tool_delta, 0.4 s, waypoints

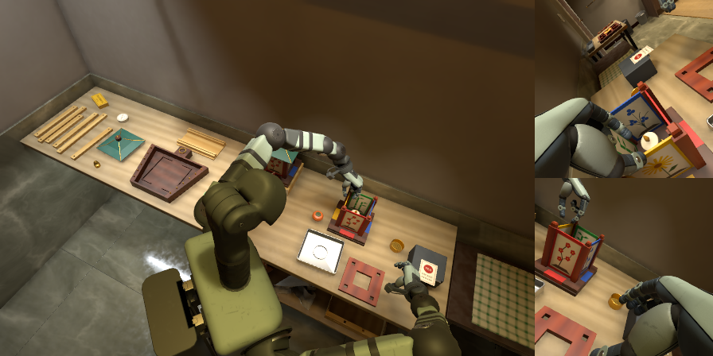R 449 1011 389, -23 92 32, 55 -15 82, 62, tips 13 2 104, 17 76 106, 4 78 105, -10 78 102. L 357 1022 713, -6 98 -21, -95 1 32, 11, tips 12 -23 104, 13 -56 105, 6 -36 62, -8 -34 55. Base. Camera 1204, 3 79 61, 100 -3 0

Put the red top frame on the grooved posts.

R510450599515468491493t500504500i500499499m500497500r500496500 L587448453515516491501t500500500i500500500m500500500r500500500 B500500500
